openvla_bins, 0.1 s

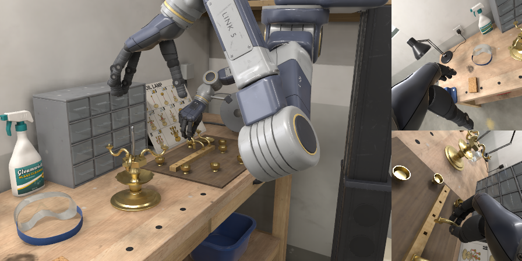R -25 20 1496, -19 90 40, -57 22 -79, 5, tips 15 36 124, 24 56 126, 6 56 126, -10 41 57, -22 41 51. L -81 -74 702, 0 96 28, 96 8 -27, 96, tips 15 12 123, 21 -106 124, 4 -106 125, -13 -107 122, -28 -104 102. Base. Camera 536, 0 -96 -28

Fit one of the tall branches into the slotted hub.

119 124 110 128 142 131 0 128 128 128 128 128 128 128 128 128 128 129 127 128 128 128 128 128 128 128 128 128 255 128 128 128 128 128 128 128 128 128 128 128 128 128 128 128 128 128 128
